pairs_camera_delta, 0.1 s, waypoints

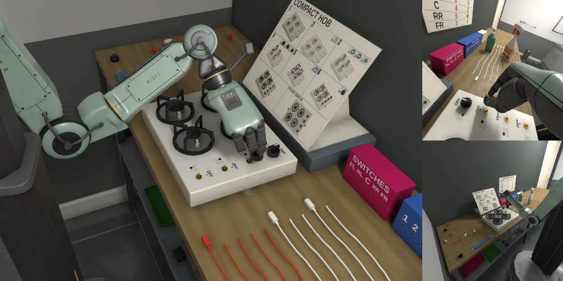R 103 14 967, 29 69 66, 34 58 -74, 0, tips 20 44 148, 22 68 150, 8 54 76, -13 51 67. Base. Camera 1559, 1 -77 -64

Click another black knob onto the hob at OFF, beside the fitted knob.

position x=-11 y=-8 z=+9 rotation rx=+0.2 ry=-0.3 rz=+0.5 thumb thumb_x=+4 thumb_y=+15 thumb_z=-5 index index_x=+2 index_y=-15 index_z=-6 middle middle_x=+0 middle_y=-1 middle_z=+1 ring ring_x=+0 ring_y=+0 ring_z=+0 | base forward=+0 left=+0 turn_left=+0.0
